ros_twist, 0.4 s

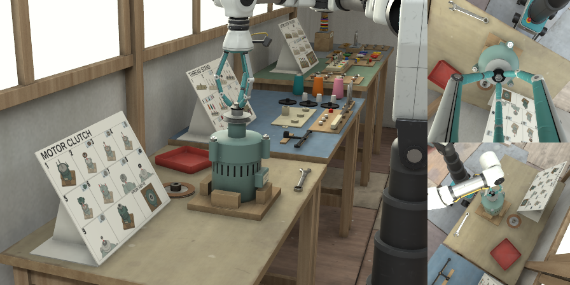R 480 -195 302, 0 0 -100, 13 99 0, 27, tips 0 -20 199, 17 10 200, -17 10 200. Base. Camera 59 1417 696, 28 -91 -29, -96 -29 1

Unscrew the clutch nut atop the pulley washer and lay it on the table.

twist: {linear: {x: -0.001, y: 0.000, z: 0.000}, angular: {x: 0.00, y: 0.00, z: 0.60}}
gripper: {position: 0.000}
thumb: {thumb_x: 0.000, thumb_y: 0.023, thumb_z: 0.000}
index: {index_x: -0.021, index_y: -0.013, index_z: 0.000}
middle: {middle_x: 0.022, middle_y: -0.013, middle_z: 0.000}
cmd_vel: {linear: {x: 0.000, y: 0.000}, angular: {z: 0.000}}
